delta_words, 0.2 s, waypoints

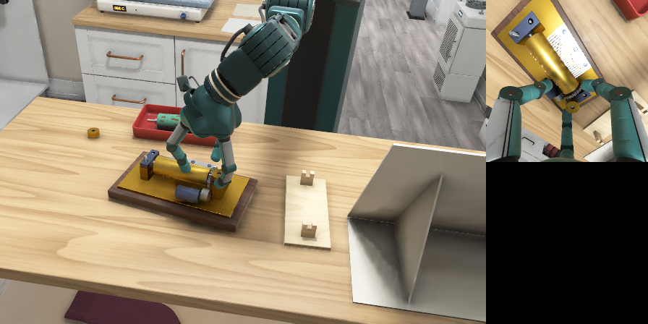R -34 492 655, -6 99 8, 99 5 11, 58, tips 0 -36 153, 31 18 153, -35 20 153. Base. Camera 576, 4 59 81, 100 -6 0

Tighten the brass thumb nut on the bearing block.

R left 10 down 1 near 4 tipaway 0 close 4t500500499i499500499m505497499 B500500500
